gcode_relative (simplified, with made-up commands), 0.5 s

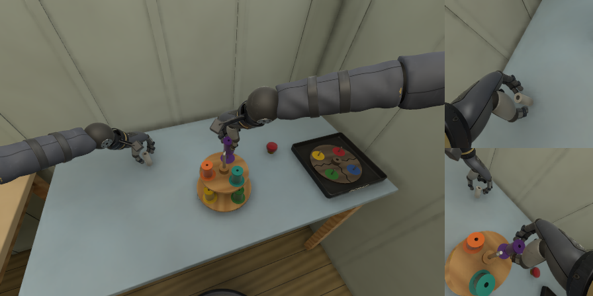R 546 -18 193, 0 0 -100, 86 51 0, 25, tips 15 24 124, 24 64 126, 6 65 125, -10 42 56, -22 42 51. L 610 290 53, 0 0 -100, -95 32 0, 38, tips 15 -20 124, 24 -73 125, 6 -74 126, -9 -40 66, -21 -39 59. Base. Head 0 48. Camera 129 0 630, 67 0 -74, 0 -100 0

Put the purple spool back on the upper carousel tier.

T1 G91 G1 X-0.1 Y0.8 Z-8.6 A1.7 B0.8 C0.0 S10.5
T2 G91 G1 X0.0 Y0.0 Z0.0 A0.0 B0.0 C0.0 S38.7
